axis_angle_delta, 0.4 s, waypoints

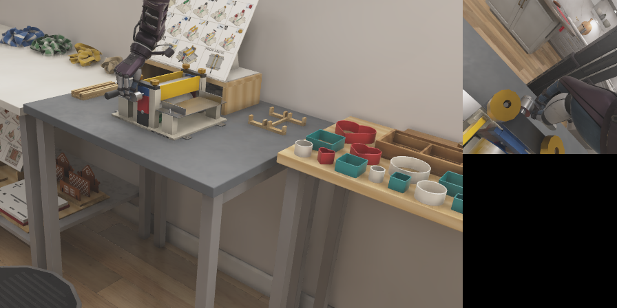R 385 -184 927, 3 9 -100, -100 -6 -3, 1, tips 11 32 105, 19 46 106, 6 45 106, -9 36 47, -18 35 42. Base. Camera -628 -1287 1415, 75 53 -40, 61 -79 8

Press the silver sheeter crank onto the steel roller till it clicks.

position: 0.1 0.0 0.0; rotation: -0.20 -0.76 0.62 0.1; gripper: 0.0; thumb: 0.0 2.0 -0.8; index: -0.1 -1.3 -0.5; middle: -0.1 -0.8 -0.4; ring: 0.0 0.0 0.0; little: 0.1 0.0 0.0
